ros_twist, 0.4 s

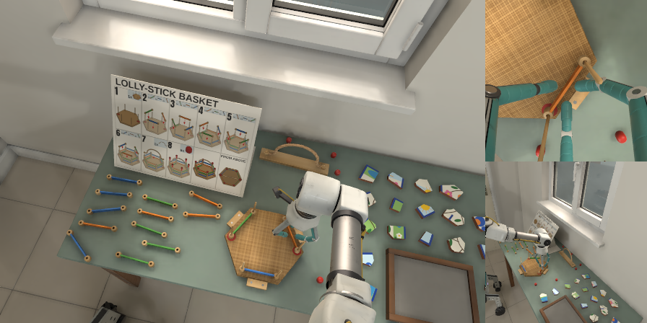R 617 -405 46, 1 -1 -100, 67 -74 2, 26, tips 0 -20 199, 17 10 199, -16 10 199. Base. Camera 287 -320 972, 46 12 -88, 36 -93 6

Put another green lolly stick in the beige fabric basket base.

twist: {linear: {x: -0.079, y: 0.088, z: 0.154}, angular: {x: 0.01, y: 0.00, z: 0.13}}
gripper: {position: 0.027}
thumb: {thumb_x: 0.000, thumb_y: 0.002, thumb_z: 0.003}
index: {index_x: -0.002, index_y: -0.002, index_z: 0.001}
middle: {middle_x: 0.000, middle_y: 0.000, middle_z: 0.000}
cmd_vel: {linear: {x: 0.000, y: 0.000}, angular: {z: 0.000}}
